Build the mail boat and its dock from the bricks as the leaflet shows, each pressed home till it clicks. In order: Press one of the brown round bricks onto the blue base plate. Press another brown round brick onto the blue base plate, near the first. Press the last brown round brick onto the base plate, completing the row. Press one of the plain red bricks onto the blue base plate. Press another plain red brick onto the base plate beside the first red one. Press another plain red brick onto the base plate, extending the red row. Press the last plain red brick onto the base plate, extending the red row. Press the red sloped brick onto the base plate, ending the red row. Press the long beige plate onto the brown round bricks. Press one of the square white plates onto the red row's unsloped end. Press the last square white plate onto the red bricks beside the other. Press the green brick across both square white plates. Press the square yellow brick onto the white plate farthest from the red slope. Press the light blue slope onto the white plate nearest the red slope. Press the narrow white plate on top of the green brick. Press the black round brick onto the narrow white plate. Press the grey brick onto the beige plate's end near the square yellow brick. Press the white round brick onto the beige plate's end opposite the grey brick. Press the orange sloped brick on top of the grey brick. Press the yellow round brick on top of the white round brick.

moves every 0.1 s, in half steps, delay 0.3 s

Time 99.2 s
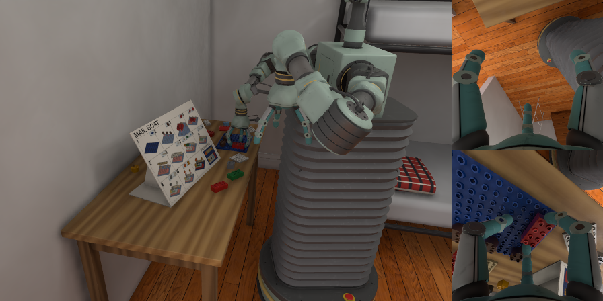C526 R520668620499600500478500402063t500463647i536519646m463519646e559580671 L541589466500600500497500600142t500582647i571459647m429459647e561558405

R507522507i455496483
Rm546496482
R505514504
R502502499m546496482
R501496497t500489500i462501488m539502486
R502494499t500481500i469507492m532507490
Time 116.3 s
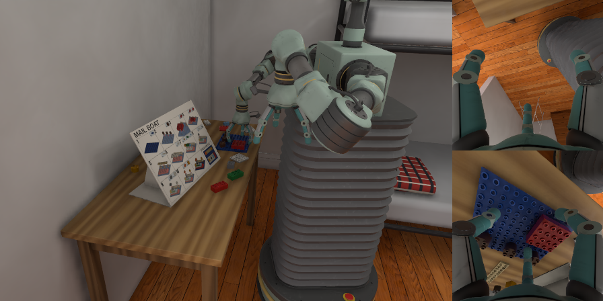C526 R522667629499600501479500402100t500442647i550529647m450529647e566577675 L541589466500600500497500600142t500582647i571459647m429459647e561558405

R481432430500482500500i497498500m503498500
R472446388503472501500t500509499i488493499m512493499
R463462359503464501500t500499500i498498500m503498500
R458476338503460501500t500498500i502501500m497501500
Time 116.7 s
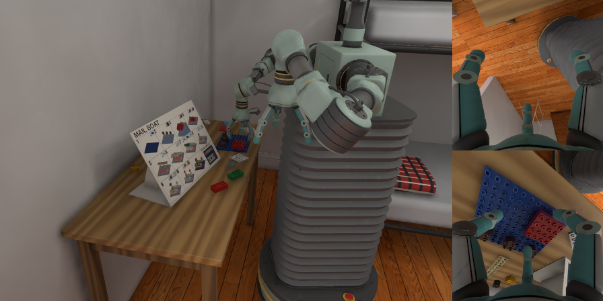C526 R521661627499600500481500402092t500447647i547528647m454527647e565575675 L541589466500600500497500600142t500582647i571459647m429459647e561558405

R455484331503458501500
R457488329503458501500m496502500
R457488329501458502500
R457490329501458502500
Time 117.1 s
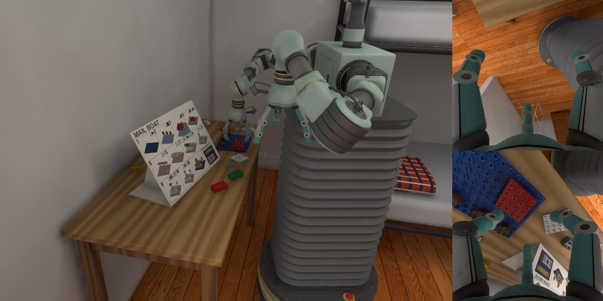C526 R515655605499600501500501400086t500447647i544525647m457525647e550574666 L541589466500600500497500600142t500582647i571459647m429459647e561558405

R455488331501458502500
R455490331502458499500
R456490332503458501500
R459490337503460501500
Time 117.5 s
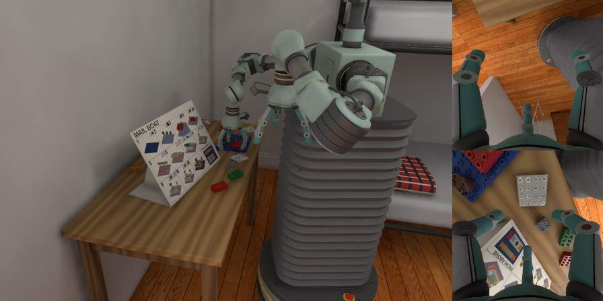C526 R508654578498600502523503403089t500447647i545526647m454526647e530577645 L541589466500600500497500600142t500582647i571459647m429459647e561558405

R462490345501462502500
R464494360500466500500
R470498378500470500500
R475510401500476500500
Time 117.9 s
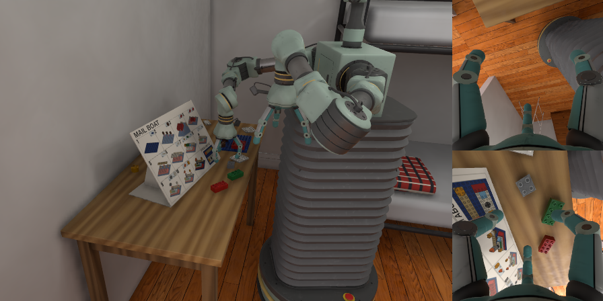C526 R501653552498600504544504410089t500447647i545526647m454526647e517577620 L541589466500600500497500600142t500582647i571459647m429459647e561558405

R481518423501480502500
R488524449499486503500
R494526471
R499520487498496501500
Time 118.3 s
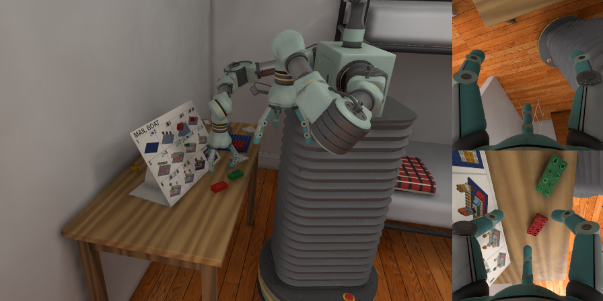C526 R496653533498600504558505418089t500447647i545526647m454526647e514579599 L541589466500600500497500600142t500582647i571459647m429459647e561558405

hold
hold
hold
hold
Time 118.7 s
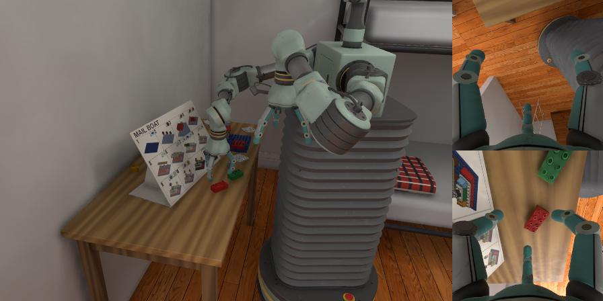C526 R494657527497600504562505422089t500447647i545526647m454526647e515582592 L541589466500600500497500600142t500582647i571459647m429459647e561558405

hold
hold
R500496504
R501496506
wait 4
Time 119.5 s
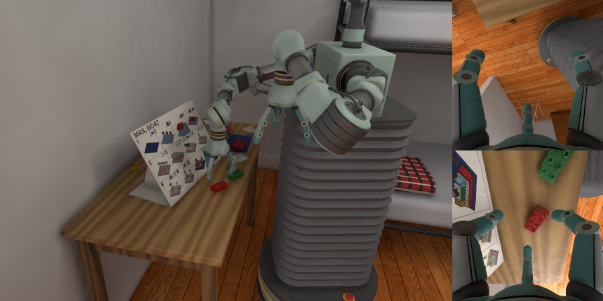C526 R494658527497600504562505422089t500447647i545526647m454526647e515583591 L541589466500600500497500600142t500582647i571459647m429459647e561558405

R500516504
R500536504
R500552504
R500552504
R502544503
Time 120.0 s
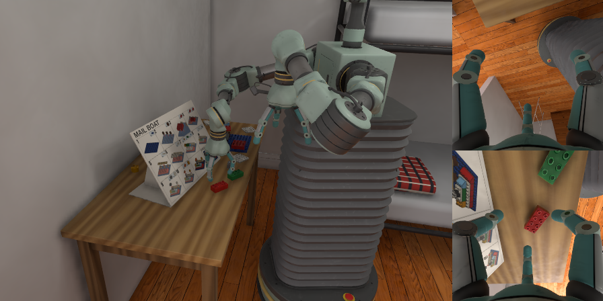C526 R494658528497600504562505422089t500447647i545526647m454526647e515583592 L541589466500600500497500600142t500582647i571459647m429459647e561558405

R502534503
hold
R501510502
hold
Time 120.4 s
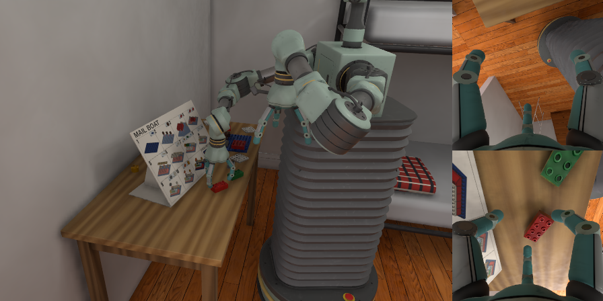C526 R494666528497600504562505422089t500447647i545526647m454526647e516589591 L541589466500600500497500600142t500582647i571459647m429459647e561558405

Rt500504500i497498500m504498500
Rt500512500i490494500m510494500
Rt500512500i490494500m510494500
Rt500511500i490494500m510494500
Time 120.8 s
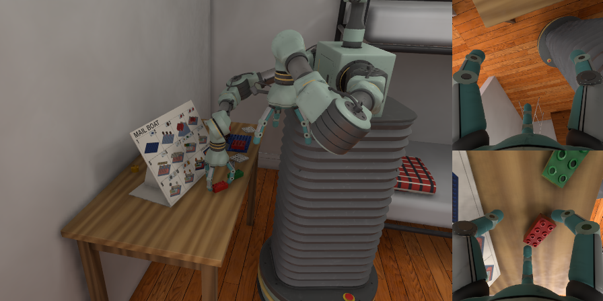C526 R494669528497600504562505422089t500447647i545526647m454526647e517591590 L541589466500600500497500600142t500582647i571459647m429459647e561558405

Rt500504499i493496498m507496498
Rt500510497i482491495m518491495
Rt500517494i472486490m528486490
Rt500516495i471487490m529487490
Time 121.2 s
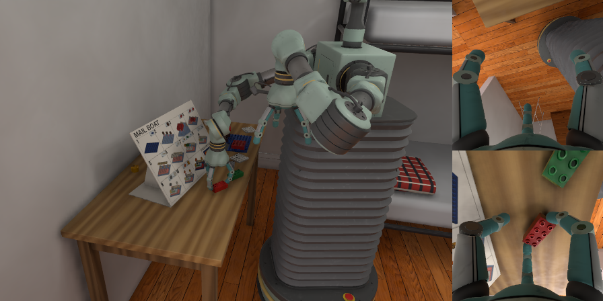C526 R494669528497600504562505422069t500460647i538521647m462521647e517591590 L541589466500600500497500600142t500582647i571459647m429459647e561558405

Rt500507498i475492492m525492492
Rt500487505i495507501m505507501
Ri494509502m505509502
Ri493509502m506509502
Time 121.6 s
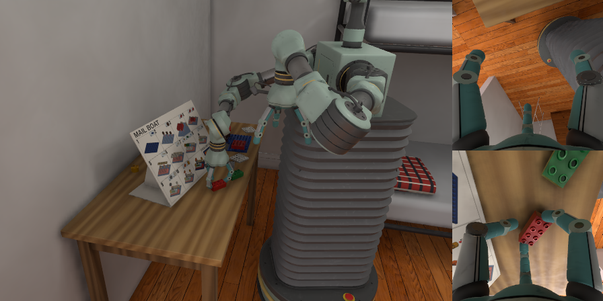C526 R494669528497600504562505422051t500476641i537512645m463511645e517591590 L541589466500600500497500600142t500582647i571459647m429459647e561558405

Ri492504500m508504500
Ri491502499m510503499
Ri490501498m511501498
Ri489500498m512500498
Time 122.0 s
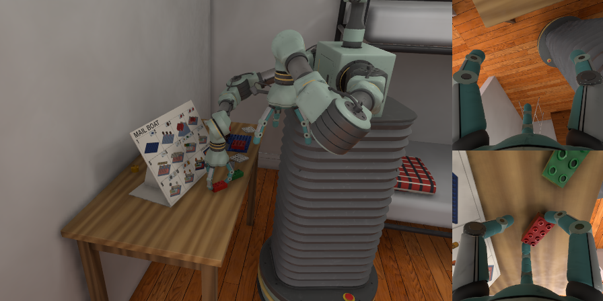C526 R494669528497600504562505422065t500464646i538520648m462519648e517591590 L541589466500600500497500600142t500582647i571459647m429459647e561558405

Ri487499498m513499498
Ri486498498m514498498
R503486505i485497497
R504466507i484497497m515497497
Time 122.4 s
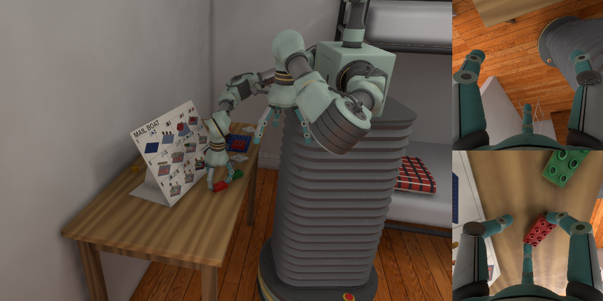C526 R494669528497600504562505422066t500463646i538522648m463522648e517591590 L541589466500600500497500600142t500582647i571459647m429459647e561558405

R508446525500504500500i484496496m516496496
R514432550500512500500i483496496m517496496
R524436586500520500500i482495496m518495496
R533450620500528500500i481496496m519496496
R542468645500532500500i480496495m520496495
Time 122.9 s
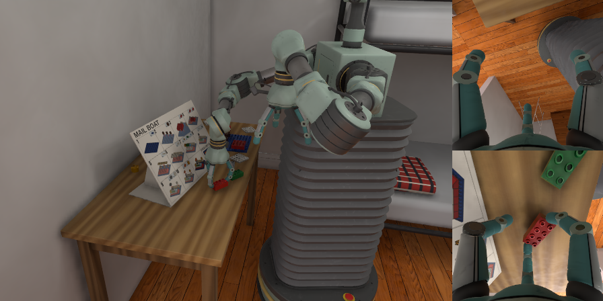C526 R494666529497600504562505421065t500463646i537521647m463521647e516588592 L541589466500600500497500600142t500582647i571459647m429459647e561558405

R545482658500536500500i479495495m521495495
R547488661499536498500i478495495m522495495e543490652
R547490661499538498500e555490652
R548492663499538498500i477495494m523495494
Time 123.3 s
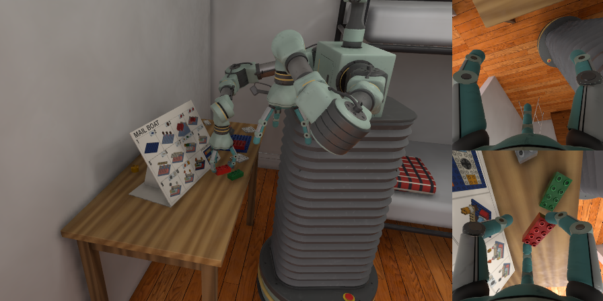C526 R498657545497600504551505414065t500463646i537520647m463520647e516581609 L541589466500600500497500600142t500582647i571459647m429459647e561558405

R548492663502538499500i476495494m524495494
R546494664502536499500i475495494m525495494
R548494663502536499500i474495493m526495493
R547494661500538500500i473495493m527495493
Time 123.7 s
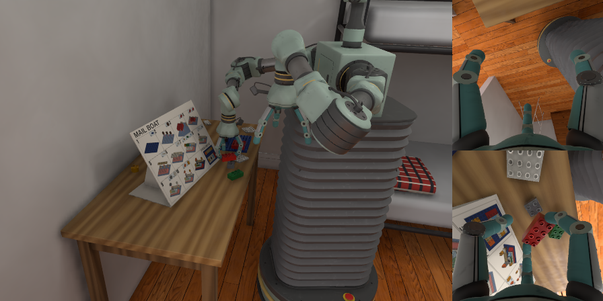C526 R505656570498600504533504406064t500463646i537519647m463520647e523579634 L541589466500600500497500600142t500582647i571459647m429459647e561558405

R547494661500538500500
R545494658500536500500i472495492m528494492
R542494650502534499500i471494492m529494492
R540498635502530499500i470494492m530494492
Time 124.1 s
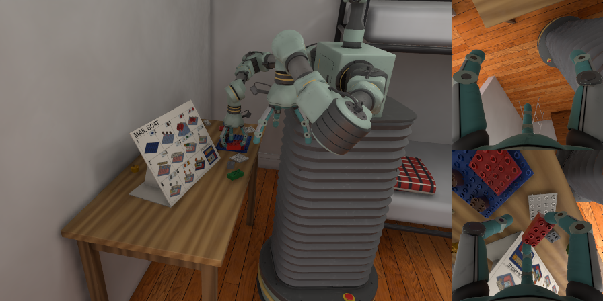C526 R512655595499600504513505401064t500463646i537519647m463519647e538576655 L541589466500600500497500600142t500582647i571459647m429459647e561558405

R535502619502528499500i469494491
R531510601500524500500m531494491
R524518581501520502500i468494491m532494491
R518524560501514502500i467494490m533494490
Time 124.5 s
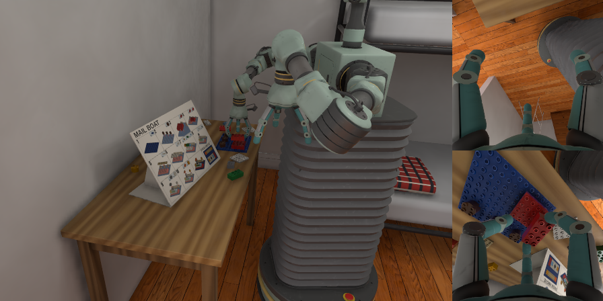C526 R519655619500600505494505400063t500463646i537519647m463519647e557572671 L541589466500600500497500600142t500582647i571459647m429459647e561558405

R511528538
R507522519500504500500i466494489m534494489
R504516507i465494489m535494489
Rm536494489
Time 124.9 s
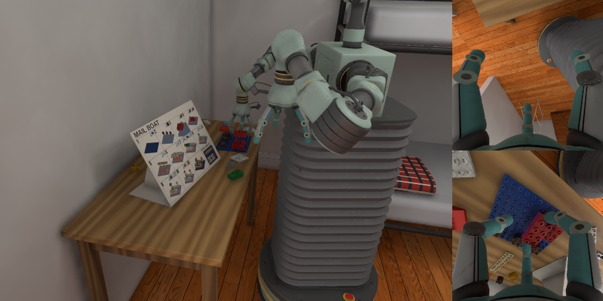C526 R523657634500600505482505402063t500463646i536519647m463519647e568571677 L541589466500600500497500600142t500582647i571459647m429459647e561558405

R502502499i464494488m536494488
Ri463494488m537494488
Rm538493487
Ri462493487
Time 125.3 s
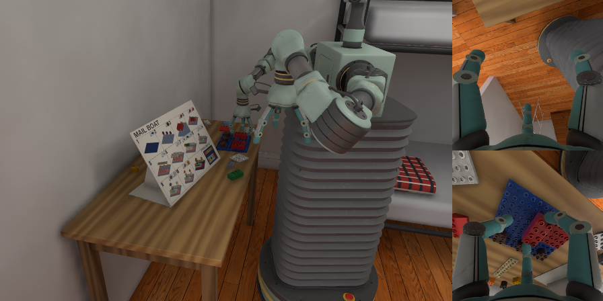C526 R523661636500600505481505402063t500463646i536519647m464519647e569572677 L541589466500600500497500600142t500582647i571459647m429459647e561558405

Ri461493486m539493486
hold
Ri460493486m540493486
Ri459493485m541493485
hold
R502498499i458493484m542493484
hold
Ri457493483m543493483
R502498499
hold
Ri456493483m544493483
Rm544493482
R502500499i456493482
R502508496497500499500m544494482
R501516495494500501500
R500522493i455494482
R500522493m545494482
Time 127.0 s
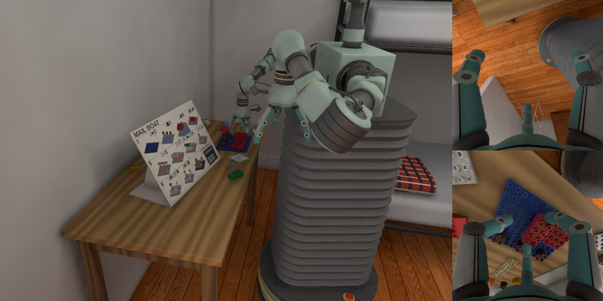C526 R523661636500600505481505402063t500463646i536519647m464519647e569572677 L541589466500600500497500600142t500582647i571459647m429459647e561558405

R499518494498500501500
R501514495
R502508496
R501506497m545495481
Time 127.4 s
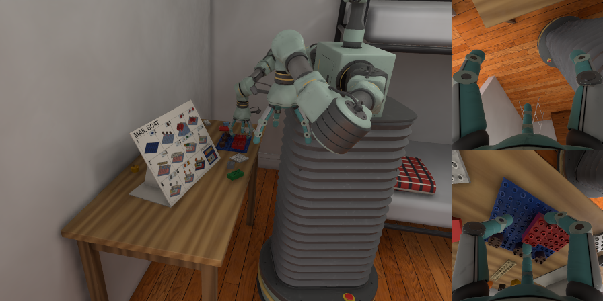C526 R523664635500600502481502402063t500463646i536519647m464519647e569573677 L541589466500600500497500600142t500582647i571459647m429459647e561558405

R502504499i455495481
R502504499
hold
hold
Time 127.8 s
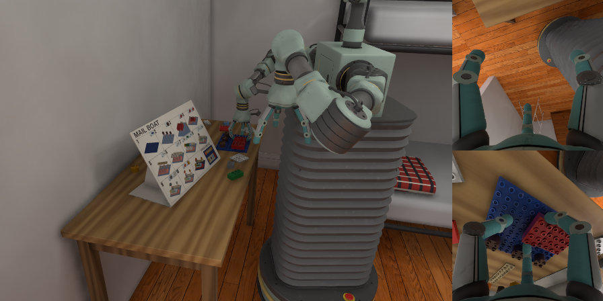C526 R523666634500600502481502402063t500463646i536519647m464519647e568574676 L541589466500600500497500600142t500582647i571459647m429459647e561558405

hold
Ri454495481m546495481
hold
Rm546496481
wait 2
R504506502i454496481
R505512504
R506520506
R508524505m546496481
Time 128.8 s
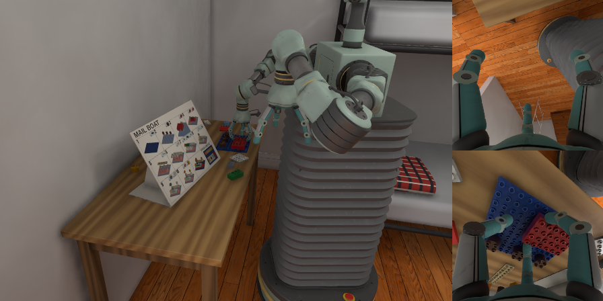C526 R523667634500600502481502402063t500463646i536520647m464520647e568575676 L541589466500600500497500600142t500582647i571459647m429459647e561558405

R508526505
R509528506
hold
hold
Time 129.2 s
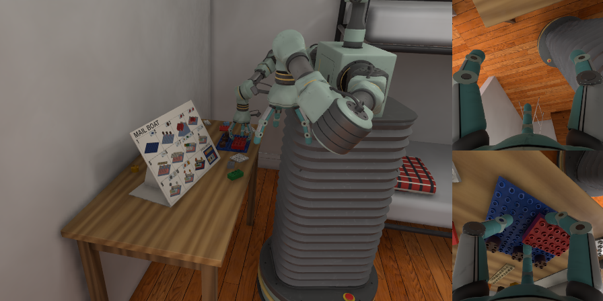C526 R523668635499600501481501402064t500463646i536520646m464520646e568575676 L541589466500600500497500600142t500582647i571459647m429459647e561558405

hold
R503508501
R501498497t500493500i459499485m543499484
R499494498t500485500i466503489m536504488
R500494500t500482500i471507492m531507491
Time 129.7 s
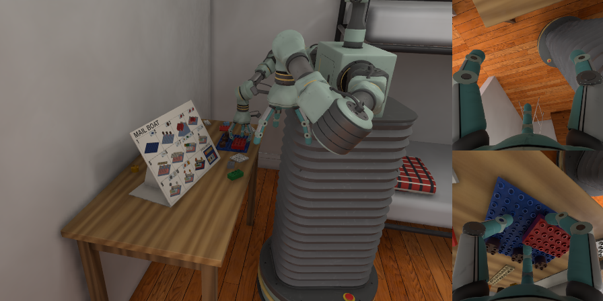C526 R523668635499600500481500402064t500463646i536521646m463521646e569575677 L541589466500600500497500600142t500582647i571459647m429459647e561558405

R501494502i472506493m529507492
R504496502i473505494m527505493
R505496504t500498500i474503494m526504493
R503496505i476501495m524501494
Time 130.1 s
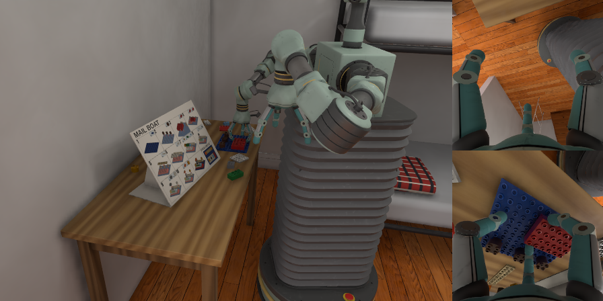C526 R523668635500600501480501402078t500450647i537527646m464527646e568575676 L541589466500600500497500600142t500582647i571459647m429459647e561558405

R503496505i478499496m522499495
R501496506i480497496m520497496
R501494506i482497497m518497497
R503494505i484496497m517496497
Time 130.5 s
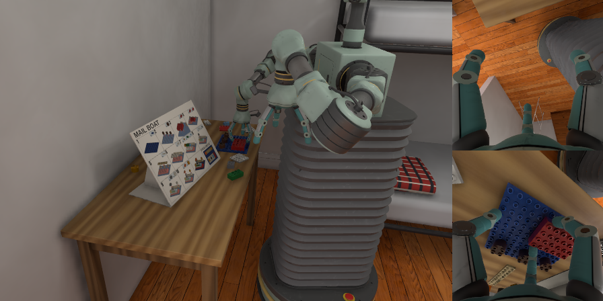C526 R523668635500600502481502402089t500444646i537535646m463536646e568575676 L541589466500600500497500600142t500582647i571459647m429459647e561558405

R502494503i485496498m515496498
R504494502i487495498m514495498
Rt500498500i491496499m509496499
Ri493497499m507497499
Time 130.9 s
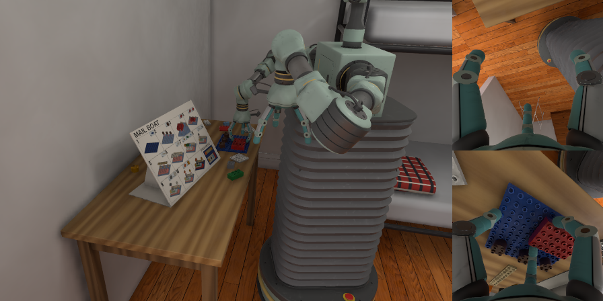C526 R523668636500600502481502402089t500444647i537535646m463535646e569575677 L541589466500600500497500600142t500582647i571459647m429459647e561558405

Rt500498500i495497500m505497500
Ri497498500m503497500
Ri499498500m501498500
Ri501499500m499498500
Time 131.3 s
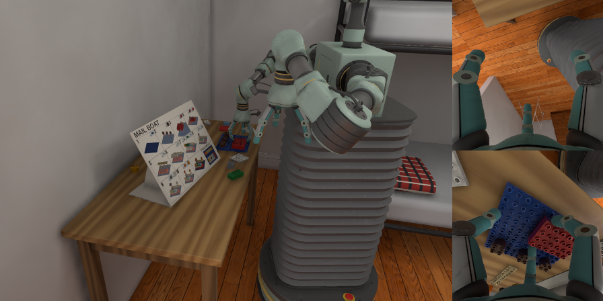C526 R524667637500600502481502402089t500442647i538532646m463533646e569574677 L541589466500600500497500600142t500582647i571459647m429459647e561558405

Ri503499500m497499500
Ri505500500m495500500
Ri509498500m491498500
Ri509499500m491499500
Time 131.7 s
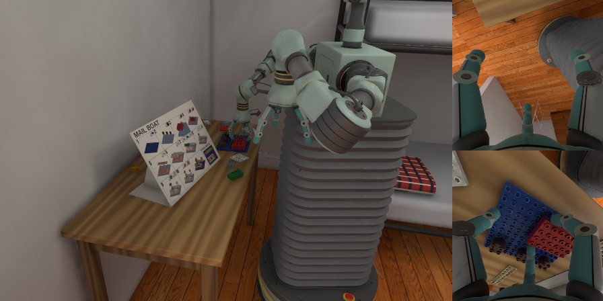C526 R524667637500600502481502402089t500442647i539530646m461531646e570574677 L541589466500600500497500600142t500582647i571459647m429459647e561558405

Rm493500500
hold
Ri502501500
hold
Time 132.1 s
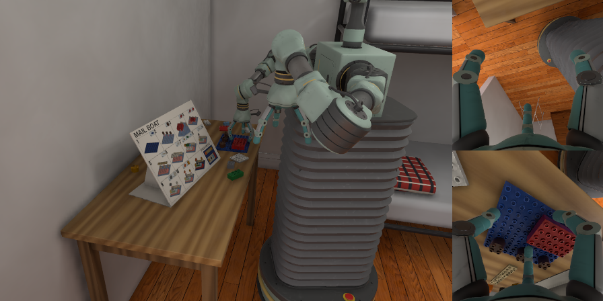C526 R524667637500600502481502402096t500442647i547528647m453529647e570574677 L541589466500600500497500600142t500582647i571459647m429459647e561558405

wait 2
R500476500t500505500i496498500m504498500
R495454503500506500500m504497500
R470434516499526503500t500501500i499500500m500499500
R443432530499548503500t500505500i492495500m508495500
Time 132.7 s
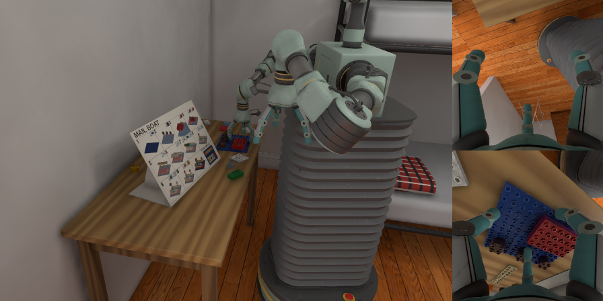C526 R524667637500600502481502402101t500442647i551529647m450529647e570574677 L541589466500600500497500600142t500582647i571459647m429459647e561558405

R417444544499568505500t500501500i498499500m502499500
R400462551499580505500t500504500i493496500m507496500
R392476554498586508500t500499500i502501500m498501500
R392484557497590507500e448498476
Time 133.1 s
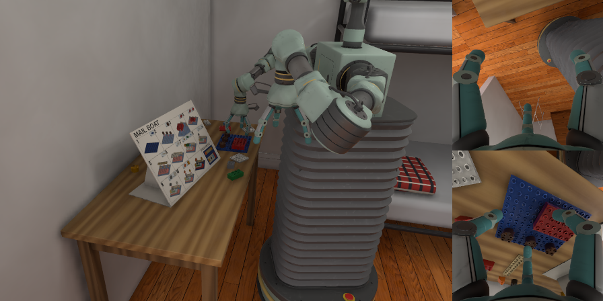C526 R518658640499600502466501406088t500447647i545526647m455526647e571571678 L541589466500600500497500600142t500582647i571459647m429459647e561558405

R392488557498590508500e443498472
R392488557497590507500
R390490558496590509500
R392490557495590508500
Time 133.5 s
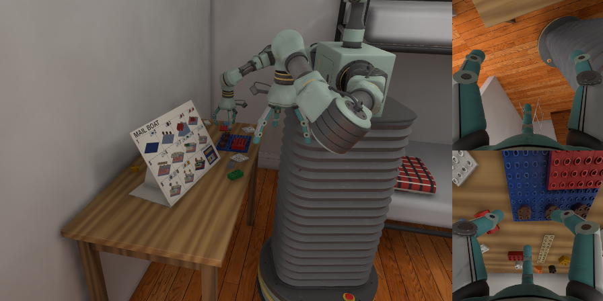C526 R502655648497600501428499431088t500447647i545526647m455526647e565571675 L541589466500600500497500600142t500582647i571459647m429459647e561558405

R393494556495588508500
R399498553495584508500
R412506547495574508500
R427516538497560507500
